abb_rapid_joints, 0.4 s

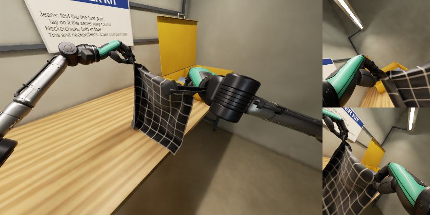R joints 85 48 -64 133 19 -86 78, 534 -91 1125, 64 9 -76, 77 -8 63, 0, tips 15 45 122, 22 55 126, 4 53 124, -13 48 121, -27 50 109. L joints 82 35 -40 67 107 -44 -37, 717 135 1189, 46 -61 -64, -48 44 -76, 0, tips 15 -42 123, 21 -56 125, 4 -55 125, -13 -52 121, -28 -54 109. Torso joints 225. Base. Head 0 24. Camera 159 0 1296, 84 0 -54, 0 -100 0
T_ROB_R: MoveAbsJ [84.8,48.4,-63.7,133.1,19.5,-86.3,78.1], vmax, fine, tool0;
T_ROB_R: g_MoveTo 0.0;
T_ROB_R: Set_thumb [14.5,44.8,122.5];
T_ROB_R: Set_index [21.8,54.8,126.2];
T_ROB_R: Set_middle [3.8,52.8,124.3];
T_ROB_R: Set_ring [-12.8,48.3,121.5];
T_ROB_R: Set_little [-27.2,50.0,109.5];
T_ROB_L: MoveAbsJ [81.6,34.9,-40.2,66.5,107.2,-44.0,-36.5], vmax, fine, tool0;
T_ROB_L: g_MoveTo 0.0;
T_ROB_L: Set_thumb [15.2,-42.4,122.8];
T_ROB_L: Set_index [21.2,-56.3,124.7];
T_ROB_L: Set_middle [4.2,-55.3,124.7];
T_ROB_L: Set_ring [-12.7,-52.1,121.4];
T_ROB_L: Set_little [-27.7,-54.0,109.2];
Set_torso [225.0];
Set_base [0.0,0.0,0.0];
Set_head [0.0,24.0];

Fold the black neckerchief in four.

T_ROB_R: MoveAbsJ [85.8,48.8,-62.0,133.0,20.7,-85.2,76.7], vmax, fine, tool0;
T_ROB_R: Set_thumb [17.5,60.8,115.5];
T_ROB_R: Set_index [20.3,41.8,120.5];
T_ROB_R: Set_middle [3.9,49.5,123.1];
T_ROB_R: Set_little [-27.1,49.9,109.5];
T_ROB_L: MoveAbsJ [81.7,35.1,-39.5,67.0,107.3,-43.7,-36.7], vmax, fine, tool0;
T_ROB_L: g_MoveTo 0.1;
T_ROB_L: Set_thumb [15.6,-46.6,121.4];
T_ROB_L: Set_index [20.9,-52.6,123.5];
T_ROB_L: Set_middle [4.2,-55.1,124.6];
T_ROB_L: Set_ring [-12.7,-52.0,121.4];
